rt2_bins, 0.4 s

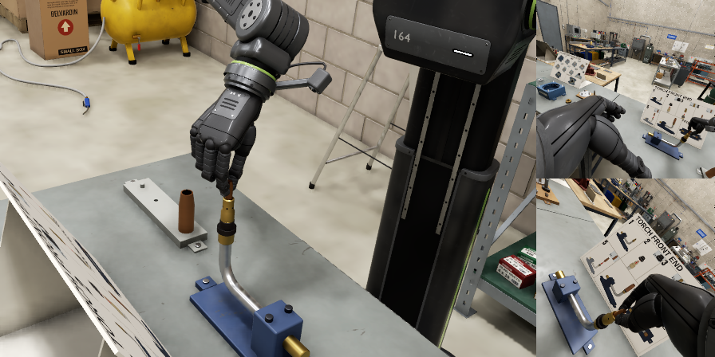R 646 -23 193, 0 0 -100, 99 11 0, 0, tips 12 31 105, 14 46 105, 6 38 61, -8 33 55, -18 33 49. L 399 313 401, 32 -71 -63, -89 -45 6, 81, tips 13 10 103, 18 -89 104, 3 -89 105, -11 -90 102, -24 -88 86. Base. Camera 1141 381 570, -71 -50 -49, -61 79 9

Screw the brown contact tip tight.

0 128 128 128 128 128 128 233 124 117 130 128 138 130 128 128 128 128 128 128 128 128 128 128 128 128 128 128 128 0 128 128 128 128 128 128 128 128 128 128 128 128 128 128 128 128 128 128
